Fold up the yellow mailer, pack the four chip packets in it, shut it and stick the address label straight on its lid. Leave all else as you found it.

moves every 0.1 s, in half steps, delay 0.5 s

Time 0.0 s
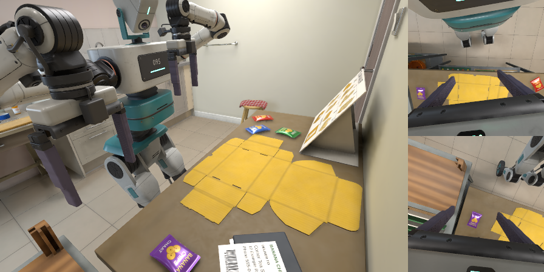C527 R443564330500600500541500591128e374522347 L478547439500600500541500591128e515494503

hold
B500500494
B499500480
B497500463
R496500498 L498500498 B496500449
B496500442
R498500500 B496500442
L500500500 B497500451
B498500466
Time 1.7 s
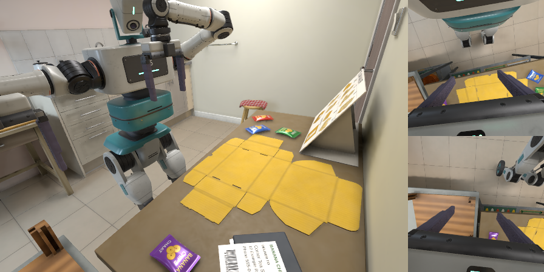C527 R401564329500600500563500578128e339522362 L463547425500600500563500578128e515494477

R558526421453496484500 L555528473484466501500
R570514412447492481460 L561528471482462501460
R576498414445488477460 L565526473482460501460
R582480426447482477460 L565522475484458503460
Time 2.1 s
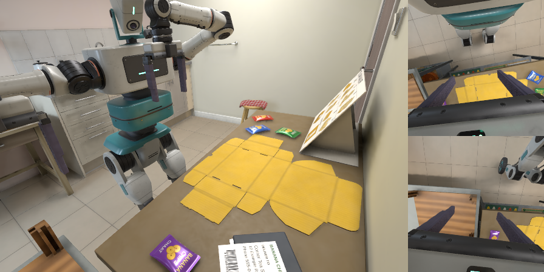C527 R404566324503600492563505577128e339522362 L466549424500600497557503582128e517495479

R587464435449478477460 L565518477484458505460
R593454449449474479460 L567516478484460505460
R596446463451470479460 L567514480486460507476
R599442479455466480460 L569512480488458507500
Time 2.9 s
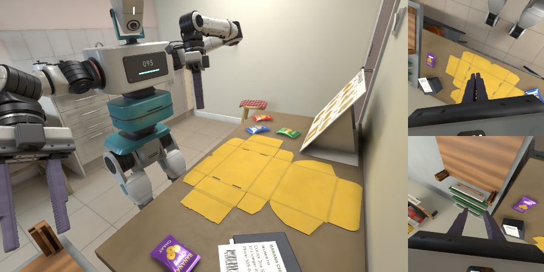C527 R441558294543559431550547572048e340523361 L496559412504596474495527596000e529503495

R596450545465458488500 L572506490490458507500
R593458555467458490500 L570504492492458508500
R587466564468456492500 L572502494494456508500
R584474574468454496500 L572504496494456506500
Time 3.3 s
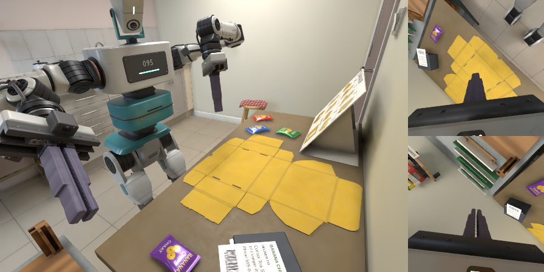C527 R461547295565535433538562569002e344521359 L510561409508595469467532589000e531505500

R580480580468456498500 L570506498494458506500
R572490582470456498500 L564504503494460506500
R562500581472458499500 L560504503496462506500
R558510583470458504500 L560504505496462508500
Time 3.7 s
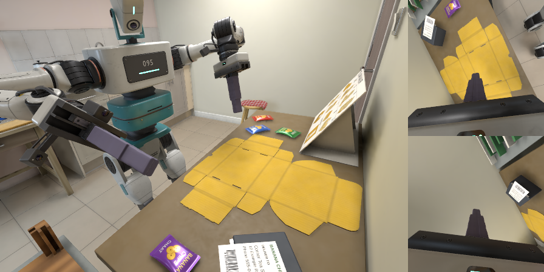C527 R482537307586514452522576561000e350520356 L526562407513593467438534571000e533507503

R559518589468454506500e550562489 L563504509496458508500
R555532591466452508500 L563506513498456508500
R547548590465454512500 L559508513498458508500
R543556588465452514500 L555508513498458508500
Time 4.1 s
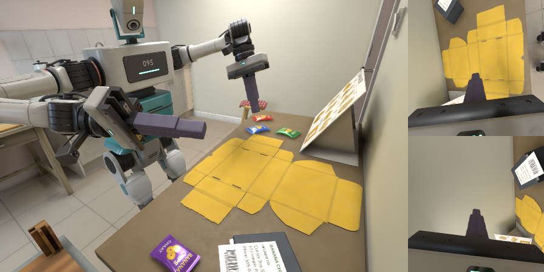C527 R498536325598505481504589546000e358526353 L541563408518593468417532547000e533509503

R538568582463452520500 L553510517499458510500
R532580570461454524500 L549512519499458510500
R525588559459456528500 L547512522501458510500
R518592543458460534500 L543512524503456512500
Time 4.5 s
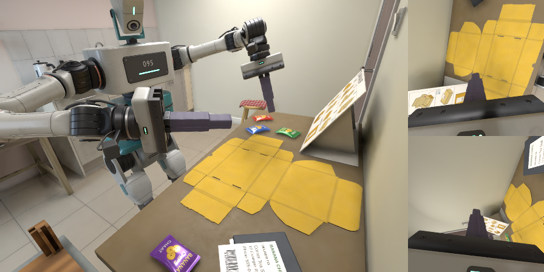C527 R511545348597514518483597516000e370537350 L556565410521594474404525513000e533510502

R513590525456464538500 L537514526503458512500
R506582506454468540500 L531516526503458512500
R501570488452472543500 L530516529503458512500
R494552470452478545500 L524518529503460512500
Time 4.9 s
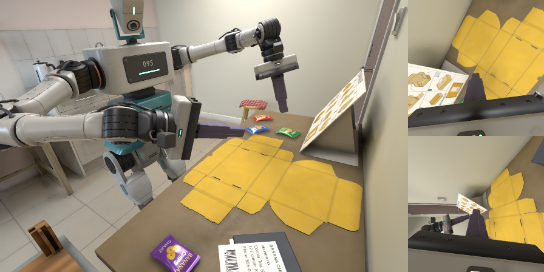C527 R518560361584537541468593483000e388538350 L566567414521596480403518484000e533511500

R490534458452484547500 L518522529505460514500
R485508449450490547500 L514522529505458516500
R481480441448496545500 L510522530505460516500
R481468447454500538500 L505518528505466514500
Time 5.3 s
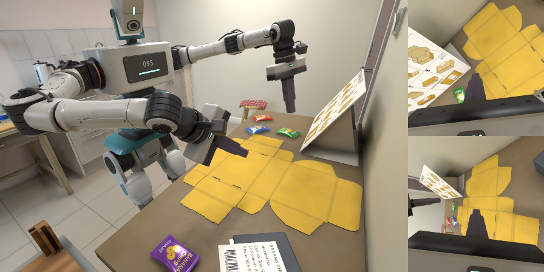C527 R520579363556573540452567443000e409530353 L573570420516598488412509453000e532513496

R486472459466502530500 L503514520505476510500
R493486474479502517500 L503508510502486504500
R497496490
hold
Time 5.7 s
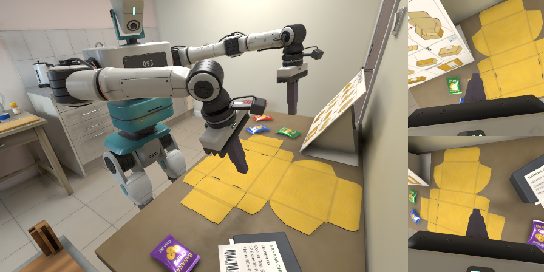C527 R516581352522597511442522422000e428517364 L577575427507600495430501428000e531515493

hold
hold
hold
R500502502 L500502500
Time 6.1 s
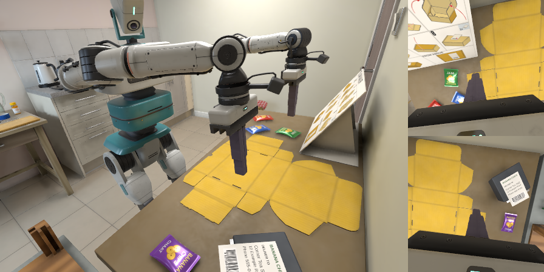C527 R514577346508599493440500420000e437513372 L577577430503600497440500420000e531516492

R500510502e500506500 L500510500e498504494
R500526500e500522502 L500524500e498518496
R500538500e502538500 L500538500e498538496
R500548500e500548500 L500548500e500550498
R500556500e500552498 L500556500e500552498
R500556500e500550498 L500556500500500500500e500550500
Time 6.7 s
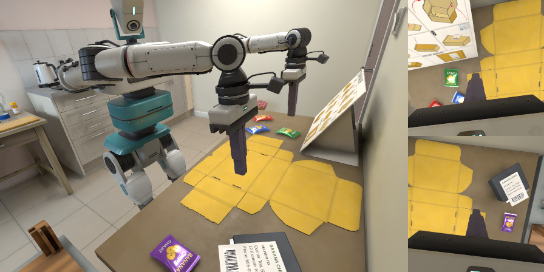C527 R514577346508599494440500420000e436514371 L577578430503600497440500420000e531517492

R500548500e500546500 L500548502e500546500
R500544500e500546500 L500544500e500544500
R500542500e500544500 L500542500e500544498
R500542500e500544500 L500542500e500544498
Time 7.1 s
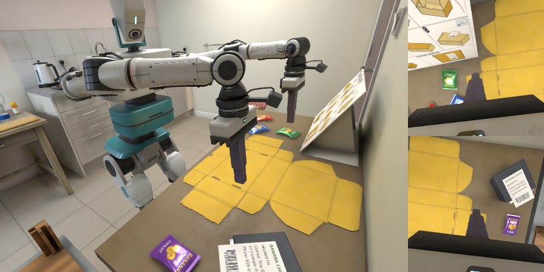C527 R514587346508599494440500420000e436524371 L577587430503600498440500420000e531527491

R500536500e502540502 L500536500e498540498
R500524500e502530504 L500524500e500528498
Le500514500
hold
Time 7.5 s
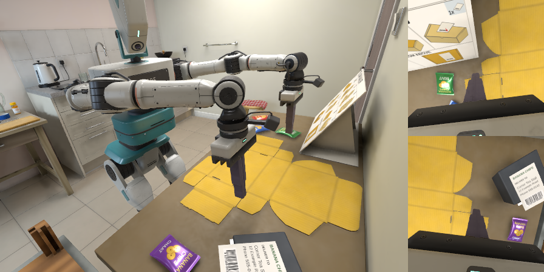C527 R514598346508599494440500420000e436534371 L577598430503600498440500420000e531537491

hold
hold
hold
R498516500 L498514500
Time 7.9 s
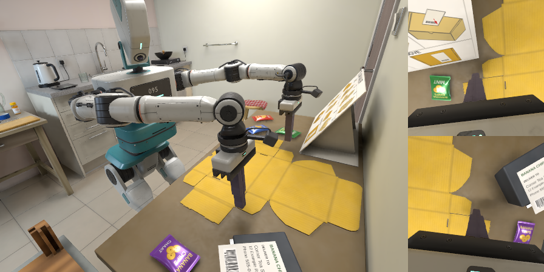C527 R514605346508599494440500420000e436540372 L577605430503600498440500420000e530543491

R496530500502500502500 L498530498
R496540498 L498542498
R496542500502500502500 L498544498502502502500
R496534500 L500530498
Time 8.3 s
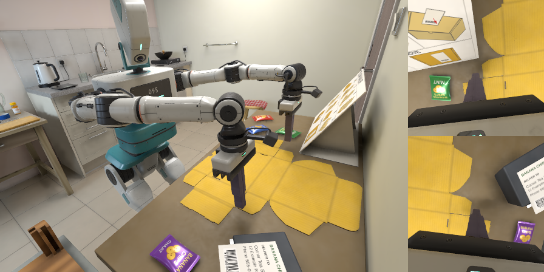C527 R514605346508599494440500420000e436540372 L577605430503600498440500420000e531543491

R500520500 L500518498500500500500
L500508500
hold
hold
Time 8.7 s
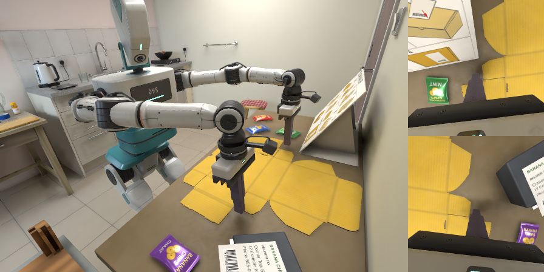C527 R513613346507600495440500420000e436544371 L577613430502600498439500421000e531547491

R496512506500500504500 L490510501
R491512515502500506500 L478510501
R479514517504498506500 L462510500
R469514516506498508500 L448510499500498502500
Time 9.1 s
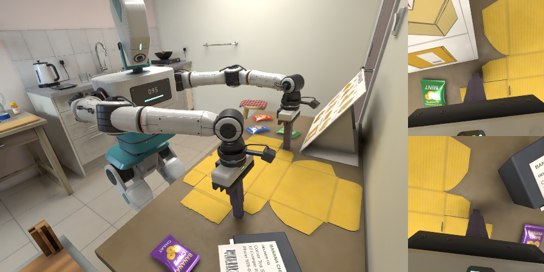C527 R513614346507600495439500420000e436545371 L577614429503600498439500421000e531548491

R458514504506498508500 L442510495
R452514495504496506500 L439510491502498504500
R447514485 L439510489502498506500
R449512479502498504500 L439510487500498506500
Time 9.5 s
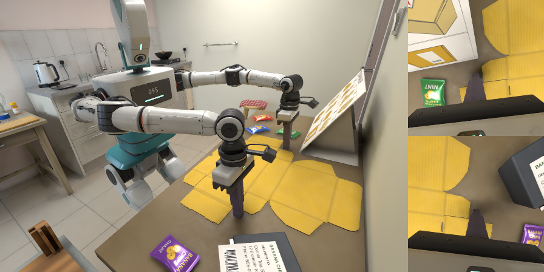C527 R513614347506600495439499421000e435544370 L575614429504600498440501420000e532547495

R449514479500496506500 L441510487500498504500
R453512478 L445510487500498504500
R463512482 L457510490
R475508487500500504500 L468506492
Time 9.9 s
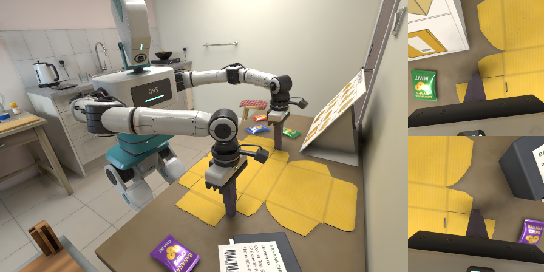C527 R506614348505600498441501419000e428543364 L565614429505600498441501419000e534546500

R486496495 L474492493500500504500
R496482506500500502540 L474478495498500502500
R510472538500500502540 L454470504496500496500
R524476573502498502540 L420474510492500492500
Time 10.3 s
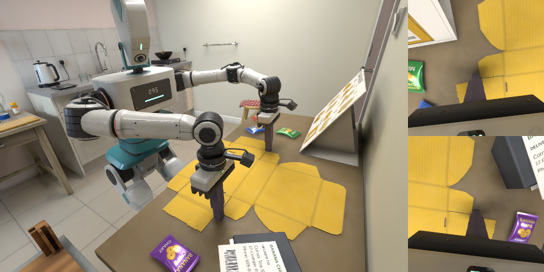C527 R498614345504600498443501418000e421542360 L556614427505600498443501418000e534546501

R538486606504496500540 L388482506487502491500e504478538
R536494618504498500540 L374490509487502491500e501480528
R525496599502502500540 L383492516489500491500e499480514
R525496599502502500540 L383492516491500488500
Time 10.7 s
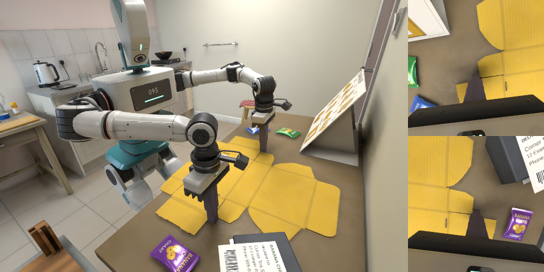C527 R495612344502600498442499418000e420540359 L550611427505600498443502418000e534544503

R527496599504500502523 L383494518491500488500
R527496597 L385492520489500489500
R523502587 L385492520491500488500
R518508571 L389494518491500488500
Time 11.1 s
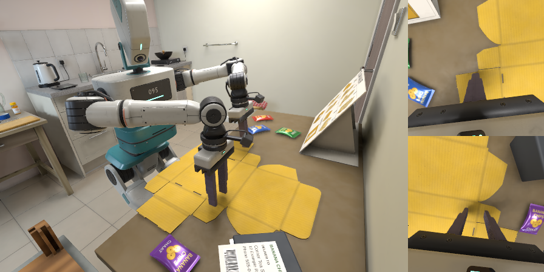C527 R501609365501600498444499417067e427538364 L527608430514599491443501418000e535539509

R510518544 L404504505493500490500
R505526518 L426516496496500494500e464486424
R502526504 L455522486
R500518502 L479520485500500500500
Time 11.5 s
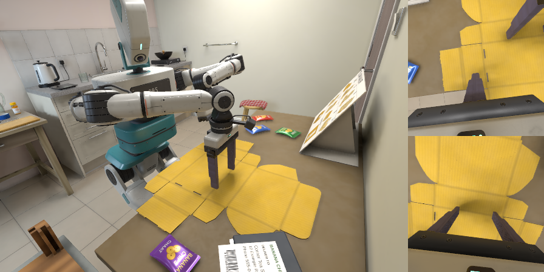C527 R507608386500600500443500418100e435537371 L501606434524596483443500418000e532534501

R500510500 L491512490
hold
hold
hold
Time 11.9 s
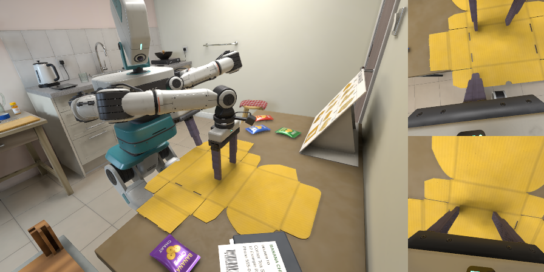C527 R509613394500600500443500418100e438539373 L482607434531593479443500418000e525531485

R500506500 L492502500
R500502500 L482502501
R500496500 L472502503
R498490500 L466504504500502500500
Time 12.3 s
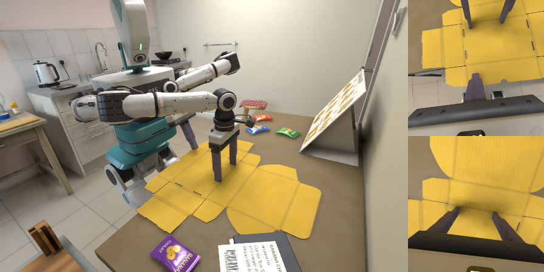C527 R509613394500600500443500418100e437539373 L480609433531593479443500418000e524532483

R484486501 L462504504
R466490502500502500500 L462504504500502500500
R448496503 L466504504
R438502503500504502500 L474508503
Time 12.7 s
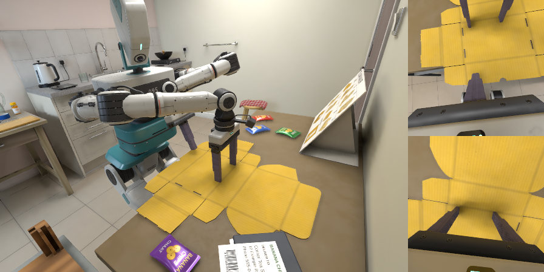C527 R509613394500600500443500418100e437539373 L478610433531593479443500418000e522532480

R450508503 L486516501
R470514502 L498524498
R488518501 L504534496
R496518500 L508540494
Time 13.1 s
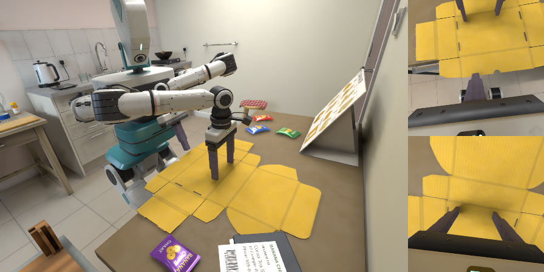C527 R504611395500600500443500418100e432537369 L470611434530593478442500419000e517532473

R500520500 L512528493
R500524500 L514508491
Re502502502 L514486491498500498500
L512470491498500496500
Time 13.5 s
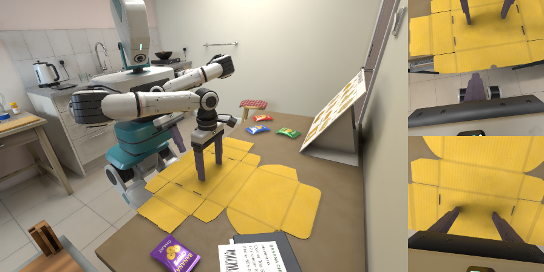C527 R495613395500600500442500419100e427536365 L467616434530593479442500419000e516535471

R498526500 L515458489496500494500
L523452483494500494500
L535452474494500492500
L544456468493500490500e505470522
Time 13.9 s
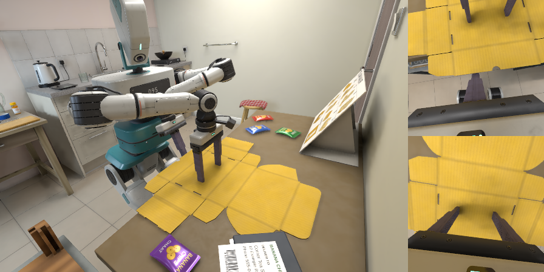C527 R495613395500600500442500419100e427536365 L469619432531593478442500419000e517536472

L548466465493500490500e505474522
L550474463494498492500
L554484461494498492500
L556492459494500492500
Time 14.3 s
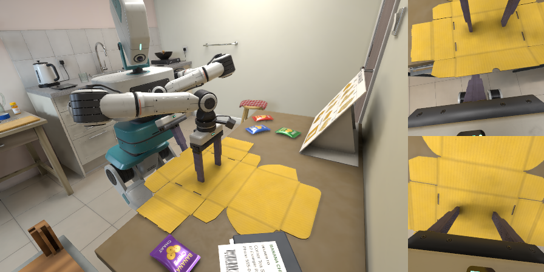C527 R495613395501600500442500419100e427536365 L473609430534591475441500419000e518531475

L552504461493500490500
L548514467493500490500
L535516476493500490500
L523512483494500492500
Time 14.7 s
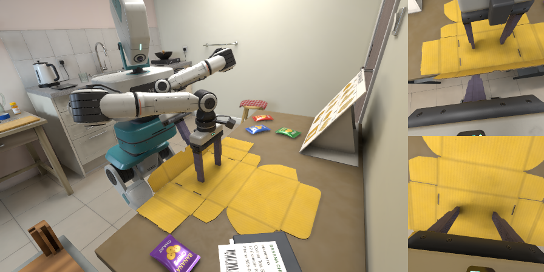C527 R495613395500600500442500419100e427536365 L481603424539588472442500419000e519527479

L515508489
hold
hold
hold
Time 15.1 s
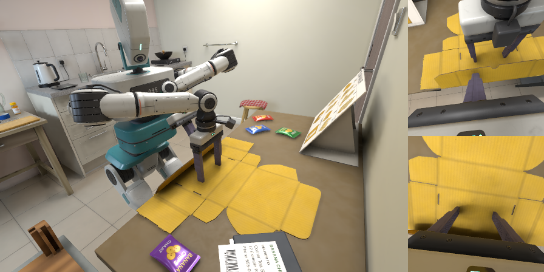C527 R495613395500600500442500419100e427536365 L491604417544584468441500419000e521529480

hold
hold
hold
hold
